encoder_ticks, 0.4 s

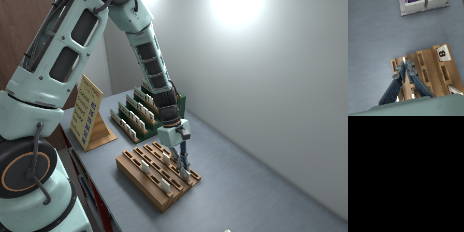R joints -17 37 -5 121 -42 31 134, 439 -26 921, 4 -40 -92, -99 -11 1, 5. Torso joints 449. Base. Camera 84 -370 1511, 52 62 -58, 78 -62 5
1859,2474,1989,3424,1575,2406,3567,5,449,0,0,2048

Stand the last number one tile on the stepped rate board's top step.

1849,2424,2019,3406,1598,2468,3514,0,449,0,0,2048
